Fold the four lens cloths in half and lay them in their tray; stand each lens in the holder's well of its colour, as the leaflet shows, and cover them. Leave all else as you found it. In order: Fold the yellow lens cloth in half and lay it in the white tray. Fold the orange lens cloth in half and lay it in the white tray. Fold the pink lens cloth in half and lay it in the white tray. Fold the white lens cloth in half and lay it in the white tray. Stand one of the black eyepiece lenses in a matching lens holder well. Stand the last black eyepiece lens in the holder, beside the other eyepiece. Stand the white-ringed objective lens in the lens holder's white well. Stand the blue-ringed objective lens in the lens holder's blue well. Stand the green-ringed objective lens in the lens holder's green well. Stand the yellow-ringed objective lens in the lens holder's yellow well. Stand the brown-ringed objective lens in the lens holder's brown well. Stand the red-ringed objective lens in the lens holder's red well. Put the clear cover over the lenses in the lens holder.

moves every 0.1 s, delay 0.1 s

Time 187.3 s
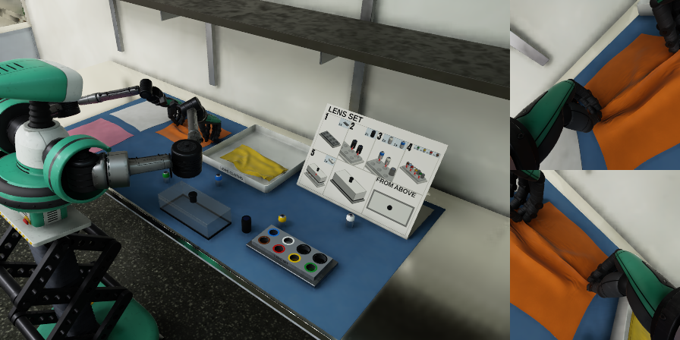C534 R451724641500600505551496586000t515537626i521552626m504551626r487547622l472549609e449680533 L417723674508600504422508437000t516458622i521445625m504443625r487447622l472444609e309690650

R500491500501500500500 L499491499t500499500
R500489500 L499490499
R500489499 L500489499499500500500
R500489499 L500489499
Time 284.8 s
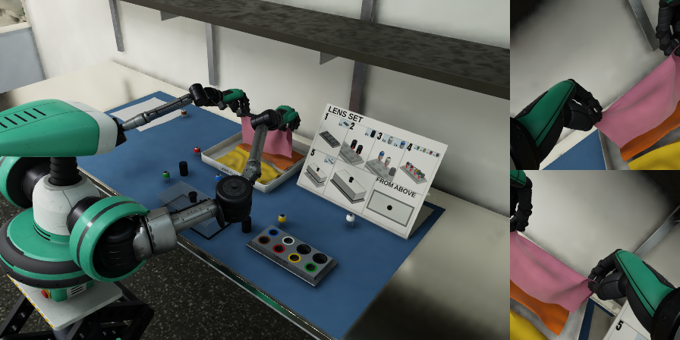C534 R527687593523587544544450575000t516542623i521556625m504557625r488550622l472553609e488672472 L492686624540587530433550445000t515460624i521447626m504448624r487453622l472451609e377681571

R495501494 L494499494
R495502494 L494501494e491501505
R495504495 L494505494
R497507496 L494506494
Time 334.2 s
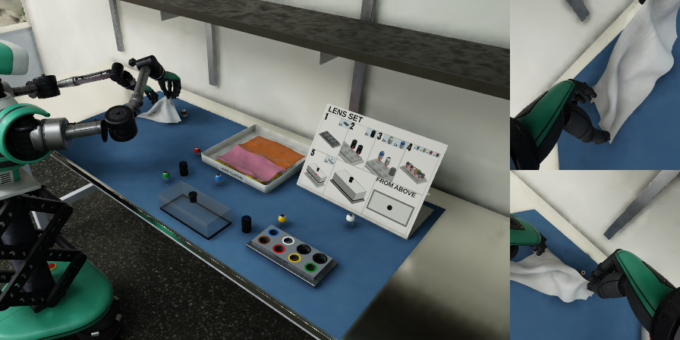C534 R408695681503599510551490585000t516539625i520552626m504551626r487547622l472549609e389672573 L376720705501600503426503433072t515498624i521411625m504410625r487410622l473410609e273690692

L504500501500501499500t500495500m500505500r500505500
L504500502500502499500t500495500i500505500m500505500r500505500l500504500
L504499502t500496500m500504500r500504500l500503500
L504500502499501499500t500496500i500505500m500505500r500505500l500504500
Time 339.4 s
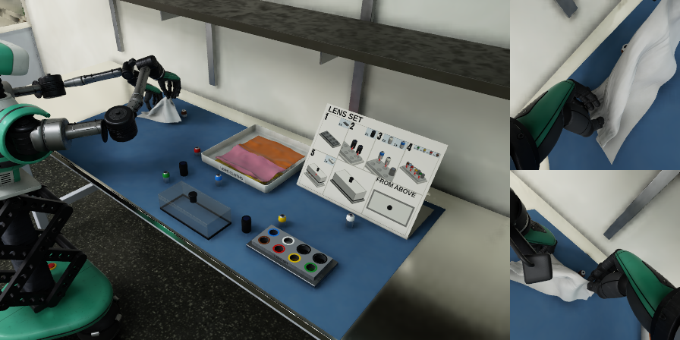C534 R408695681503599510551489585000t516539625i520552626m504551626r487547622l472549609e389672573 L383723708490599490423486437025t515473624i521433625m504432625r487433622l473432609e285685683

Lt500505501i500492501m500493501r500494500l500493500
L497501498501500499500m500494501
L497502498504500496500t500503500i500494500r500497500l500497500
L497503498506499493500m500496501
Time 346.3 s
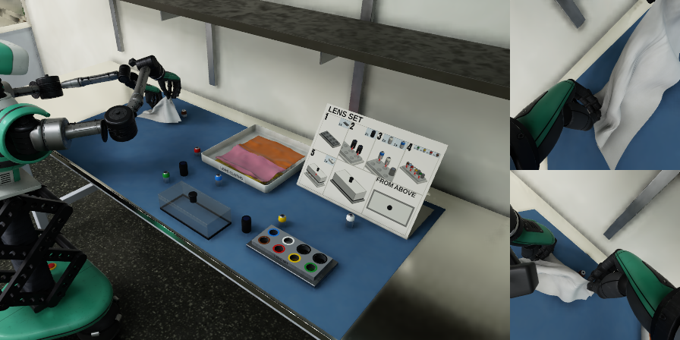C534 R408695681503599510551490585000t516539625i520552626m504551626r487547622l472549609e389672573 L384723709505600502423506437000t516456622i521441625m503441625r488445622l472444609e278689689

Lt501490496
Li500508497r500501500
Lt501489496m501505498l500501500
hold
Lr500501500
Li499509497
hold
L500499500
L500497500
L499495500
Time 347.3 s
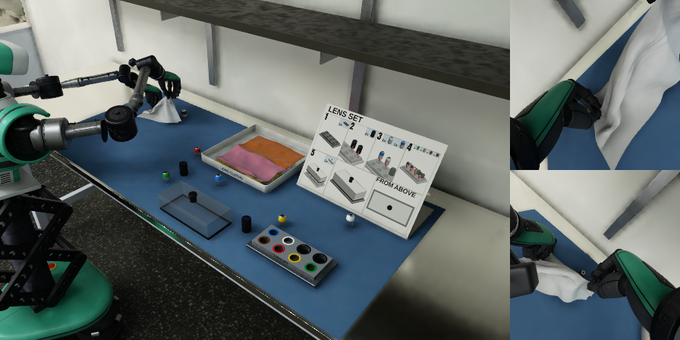C534 R408695681503599510551490585000t516539625i520552626m504551626r487547622l472549609e389672573 L385722709505600502423506437000t516455623i521441625m504441625r488447622l472444609e278689689

L498492500l501501500
L497490501
L497489501500500499500
L498489501
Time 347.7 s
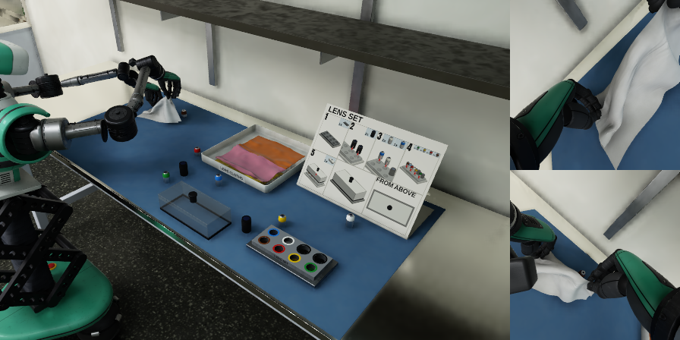C534 R408695681503599510551490585000t516539625i520552626m504551626r487547622l472549609e389672573 L384719710506600502423506437000t516455623i521441625m504441625r488447622l473445609e277688689

L498489501
L498489501501500500500
L498491501
L498493501
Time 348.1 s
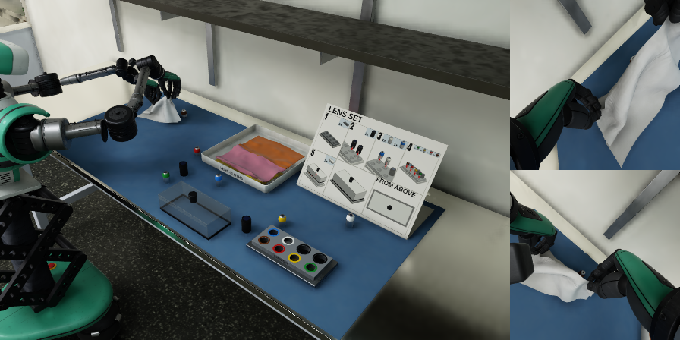C534 R408695681503599510551490585000t516539625i520552626m504551626r487547622l472549609e389672573 L383715710506600503423507437000t516455623i521441625m504441625r488447622l473445609e276686690

L499496500
hold
hold
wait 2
L498498501500500499500
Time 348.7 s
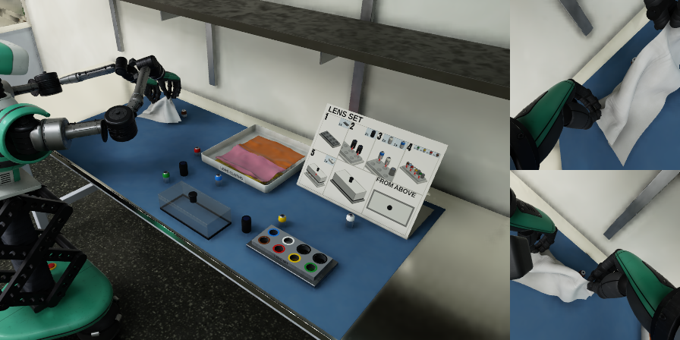C534 R408695681503599510551490585000t516539625i520552626m504551626r487547622l472549609e389672573 L383714710506600503423507437000t516455623i521441625m504441625r488447622l473445609e276686690

L497495502
L495493503
L494491504
L493489504
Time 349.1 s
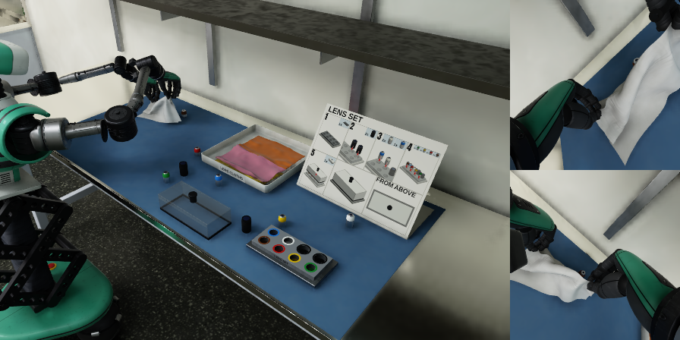C534 R408695681503599510551490585000t516539625i520552626m504551626r487547622l472549609e389672573 L382713711507600503423507437000t516455622i521441625m504441625r488447622l473445609e275686691

L493488504501500499500
L493487503
L493487504
L493485503
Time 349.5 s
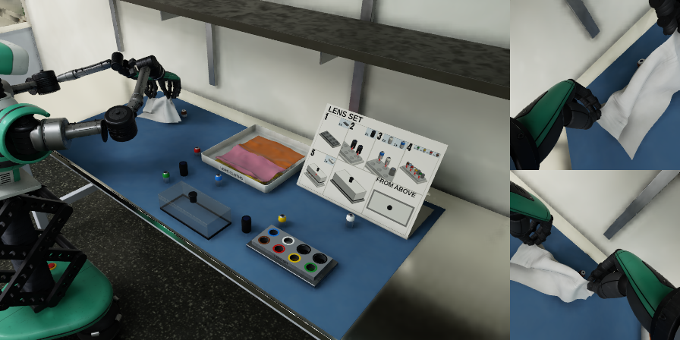C534 R408695681503599510551490585000t516539625i520552626m504551626r487547622l472549609e389672573 L379708713508600504423509437000t516455622i521441625m504441625r488447622l473445609e272684693

L493485502
L494485501500500499500
L494485501
L494485501e495492504
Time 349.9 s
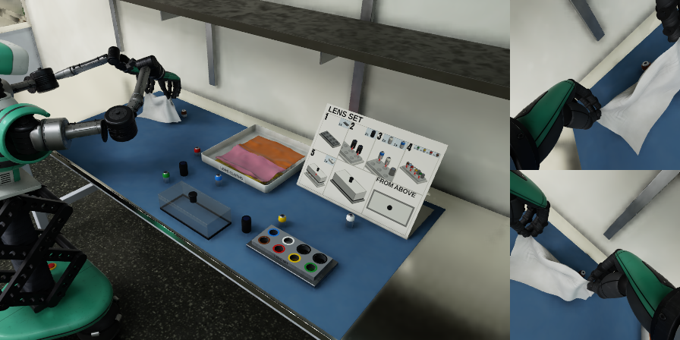C534 R408695681503599510551490585000t516539625i520552626m504551626r487547622l472549609e389672573 L376702714509600504423509437000t516455622i521441625m504441625r488447622l473445609e271683694

L495486501
L496488500
L497488499501500499500
L497490499
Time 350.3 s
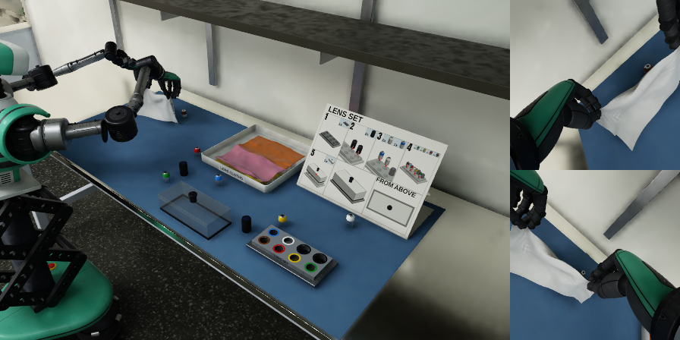C534 R408695681503599510551490585000t516539625i520552626m504551626r487547622l472549609e389672573 L374696714509599504423510437000t516455622i521441625m504441625r488447622l473445609e270680695

L497492500
hold
hold
hold
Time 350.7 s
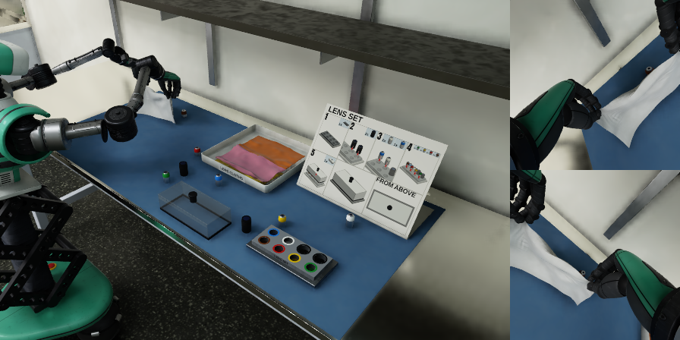C534 R408695681503599510551490585000t516539625i520552626m504551626r487547622l472549609e389672573 L374695714510599505423511437000t516455622i521441625m504441625r488447622l473445609e269679696

L500499499
hold
hold
hold
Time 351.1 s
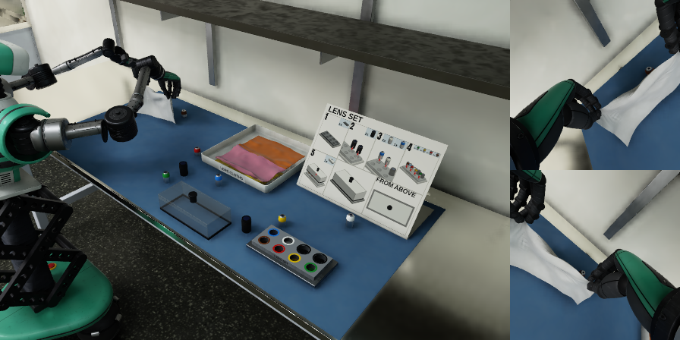C534 R408695681503599510551490585000t516539625i520552626m504551626r487547622l472549609e389672573 L374694714510599505423511437000t516455622i521441625m504441625r488447622l473445609e269679696

hold
hold
hold
hold
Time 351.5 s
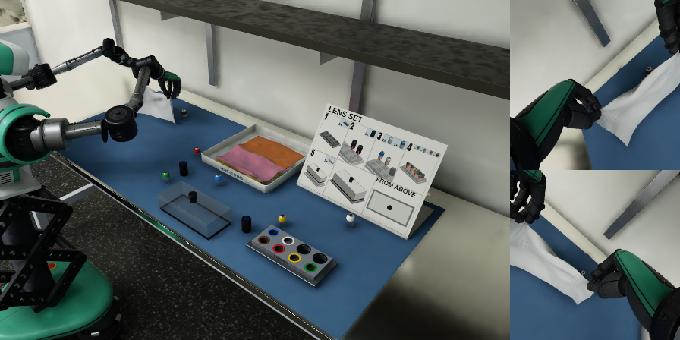C534 R408695681503599510551490585000t516539625i520552626m504551626r487547622l472549609e389672573 L374694714510599505423511437000t516455622i521441625m504441625r488447622l473445609e269679695

hold
hold
hold
hold
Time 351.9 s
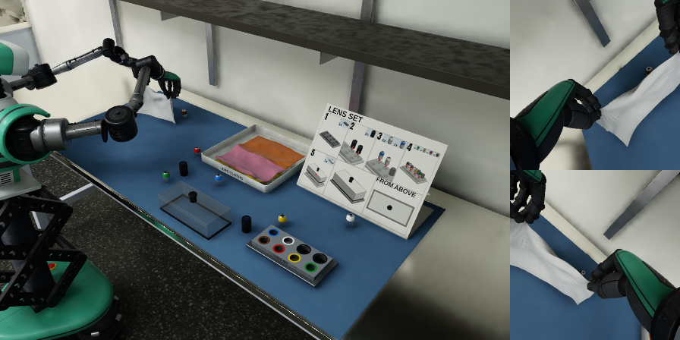C534 R408695681503599510551490585000t516539625i520552626m504551626r487547622l472549609e389672573 L374694714510599505423511437000t516455622i521441625m504441625r488447622l473445609e269679695

hold
hold
hold
hold
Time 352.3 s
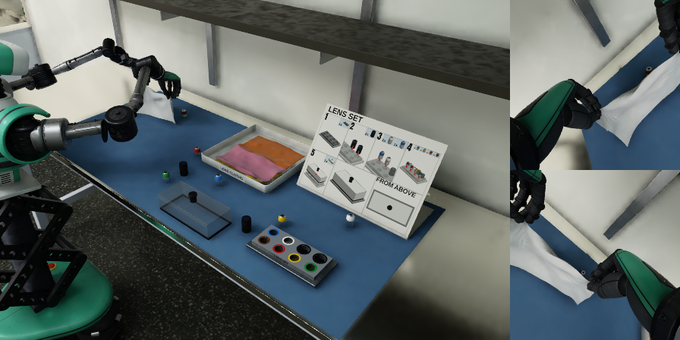C534 R408695681503599510551490585000t516539625i520552626m504551626r487547622l472549609e389672573 L374694714510599505423511437000t516455622i521441625m504441625r488447622l473445609e269679695

R499496500 L499496500
R499492501501500499500 L498492501500500499500
R498488502 L497488502501500499500
R497487503502500499500 L496487503501500498500
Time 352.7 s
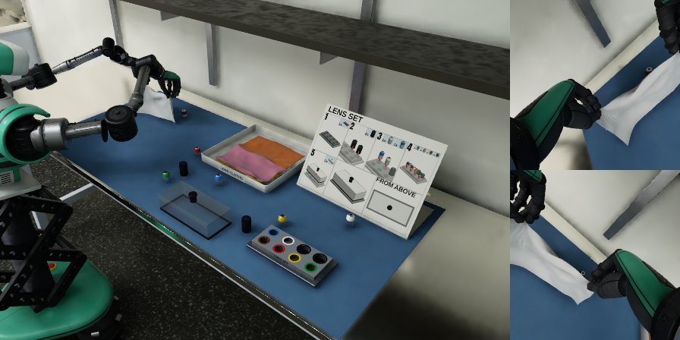C534 R408693682504599511551489585000t516539625i520552626m504551626r487547622l472549609e389671574 L373693714510599505423511437000t516455622i521441625m504441625r488447622l473445609e269679696

R496485505 L495485504501500498500
R495485506502500499500 L494484505501500498500
R494485507502500499500 L493484506502500499500
R494486507502500498500 L491486507502500499500
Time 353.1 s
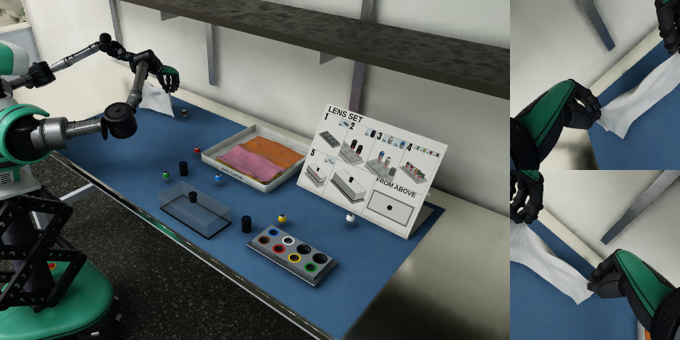C534 R407688684505599513551486585000t516539625i520552626m504551626r487547622l472549609e388669576 L372687716513599507423514437000t516455622i521441625m504441625r488447622l473445609e267677697

R493486508502500499500 L490487508502500498500
R491488509502500499500 L490487509
R490489510502500499500 L489488510501500498500
R490490510 L488489510
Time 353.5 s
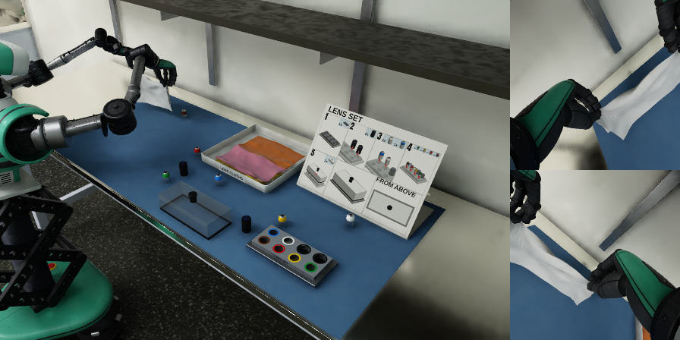C534 R403682688507598516551483585000t516539625i520552626m504551626r487547622l472549609e387667579 L367681720515598509424517438000t516455622i521441625m504441625r488447622l473445609e264676698

R489491511502500499500 L487491511501500499500
R489492512 L488492512501500499500e488497504
R489494511501500499500 L489494511501500499500e488497504
R490495510501500499500 L489495510501500499500
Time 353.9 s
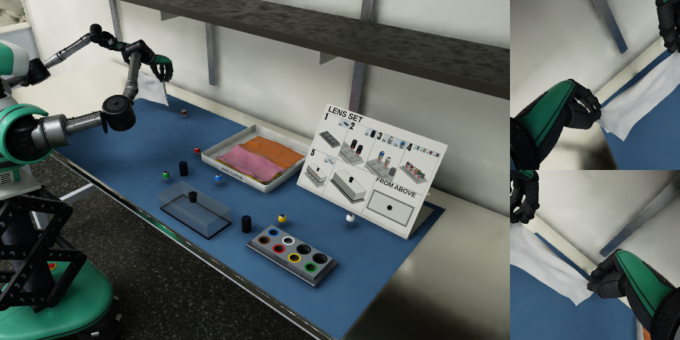C534 R399679693508598518550480584000t516539625i520552626m504551626r487547622l472549609e385665583 L363678724517598510424520438000t516455622i521441625m504441625r488447622l473445609e259675700

R490497508 L490497508
R493497507 L493497507501500499500
R496498504 L496499504
hold
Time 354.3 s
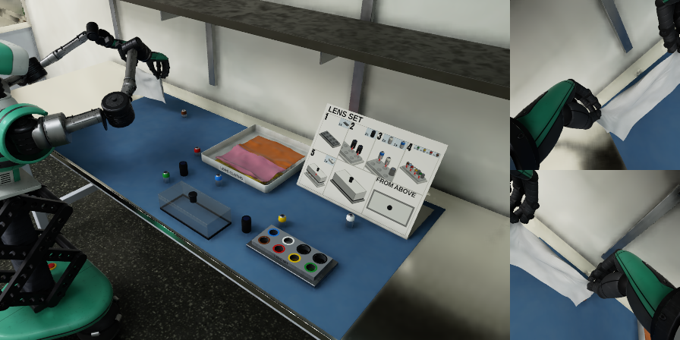C534 R396678696508598519550480584000t516539625i520552626m504551626r487547622l472549609e384665585 L360677727518598511424521438000t516455622i521441625m504441625r488447622l473445609e256675701

hold
L500499500
hold
hold
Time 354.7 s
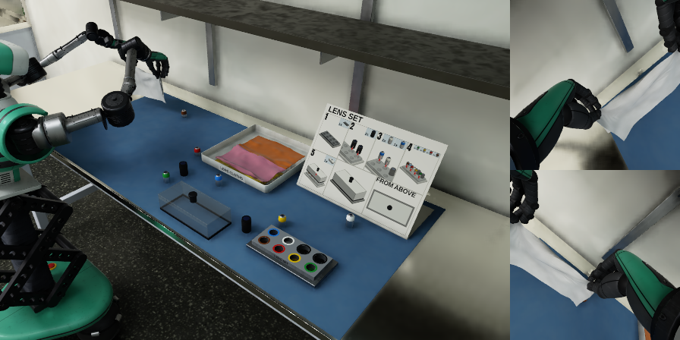C534 R396678695508598519550480584000t516539625i520552626m504551626r487547622l472549609e384665585 L360677728518598511424521438000t516455622i521441625m504441625r488447622l473445609e256675701

hold
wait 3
B500497500
B500491500
B500484500
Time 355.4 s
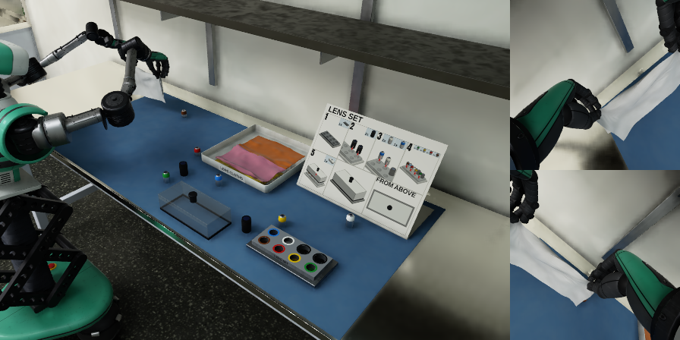C534 R397678695508598519550480584000t516539625i520552626m504551626r487547622l472549609e385665585 L360677727518598511424521438000t516455622i521441625m504441625r488447622l473445609e257675700

B501478500
B501472500
R501500499 B501465501
B501459501
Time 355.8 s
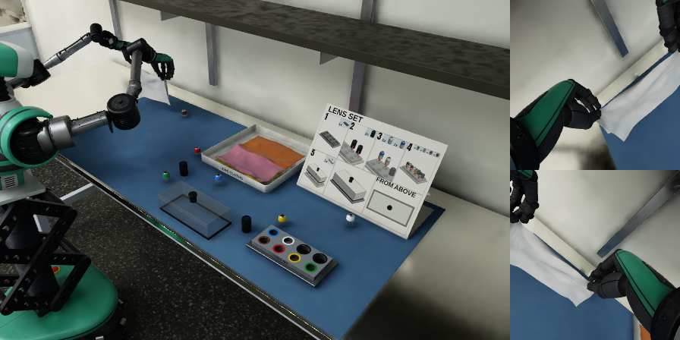C534 R405678688508598519550480584000t516539625i520552626m504551626r487547622l472549609e394665578 L369677720518598511424521438000t516455622i521441625m504441625r488447622l473445609e266675693

B501454500
B501450500
B501445500
B502440501
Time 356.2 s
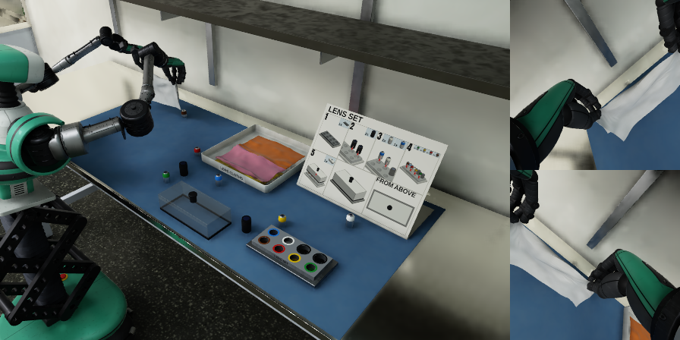C534 R422678673508598519550480584000t516539625i520552626m504551626r487547622l472549609e409665565 L386677705518598511424521438000t516455622i521441625m504441625r488447622l473445609e281675680

B501436500
B501433501
B501430500
B502428501
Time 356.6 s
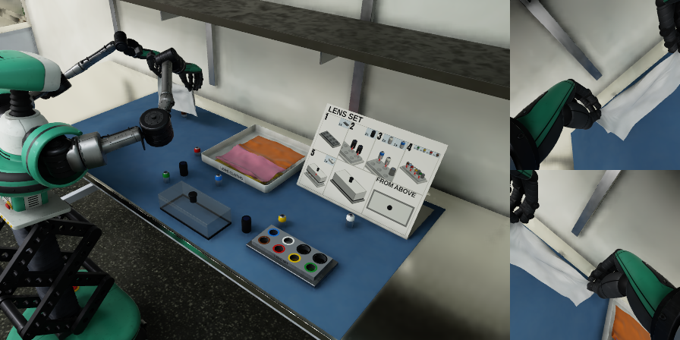C534 R443678656508598519550480584000t516539625i520552626m504551626r487547622l472549609e429665548 L407677688518598511424521438000t516455622i521441625m504441625r488447622l473445609e301675663

B502427500
B502426501
B502425500
B502426501
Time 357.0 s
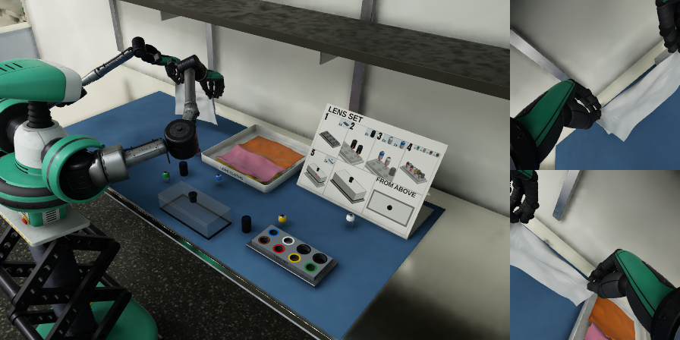C534 R463678640508598519550480584000t516539625i520552626m504551626r487547622l472549609e452665529 L427677671518598511425521438000t516455622i521441625m504441625r488447622l473445609e324675644

B502427500
B501428501
B501429500
B501432500
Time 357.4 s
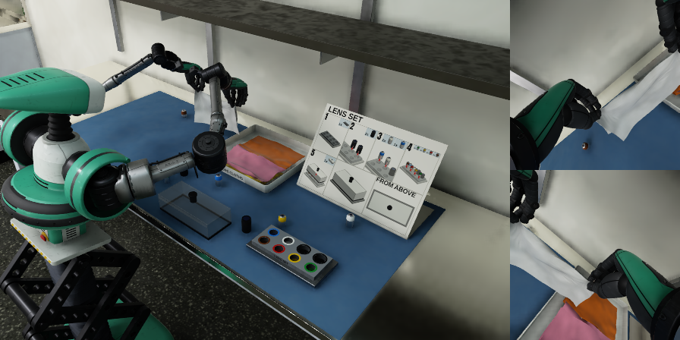C534 R486678621508598519550480584000t516539625i520552626m504551626r487547622l472549609e474665511 L449677653518598511425521438000t516455622i521441625m504441625r488447622l473445609e346675626

B502435500
B502439501
B502443501
B501448500
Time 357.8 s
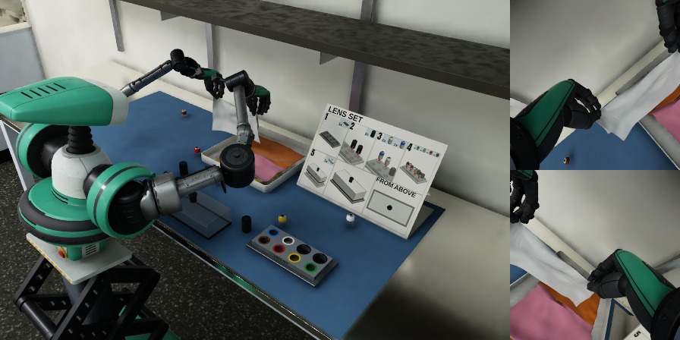C534 R505678605508598519550480584000t516539625i520552626m504551626r487547622l472549609e494665495 L468677637518598512425521438000t516455622i521441625m504441625r488447622l473445609e365675610

B501453500
B501458500
B501463500
B500469500
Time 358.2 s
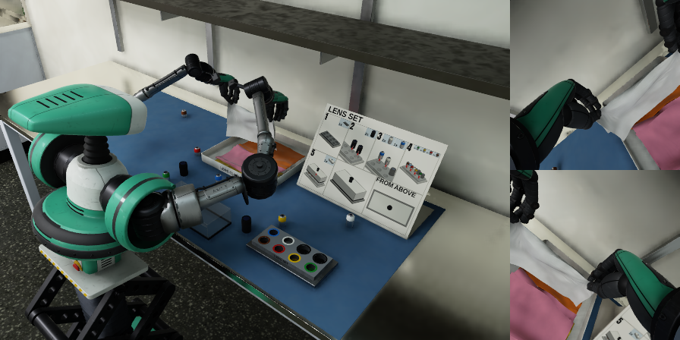C534 R520678593508598519550480584000t516539625i520552626m504551626r487547622l472549609e507665484 L483677625518598512425521438000t516455622i521441625m504441625r488447622l473445609e378675599

B500476500
B500482501
B501489500
B500495500
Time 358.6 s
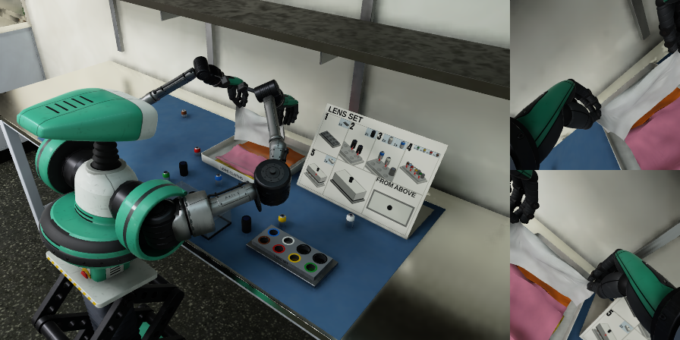C534 R524678589508598519549479584000t516539625i520552626m504551626r487547622l472549609e513665479 L488677621518598512425521438000t516455622i521441625m504441625r488447622l473445609e384675594

hold
hold
hold
hold
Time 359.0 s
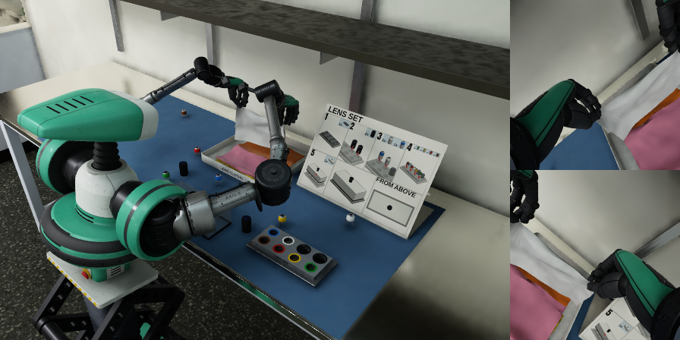C534 R524678589508598519549480584000t516539625i520552626m504551626r487547622l472549609e513665479 L487677621518598511425521438000t516455622i521441625m504441625r488447622l473445609e385675593

hold
hold
hold
hold
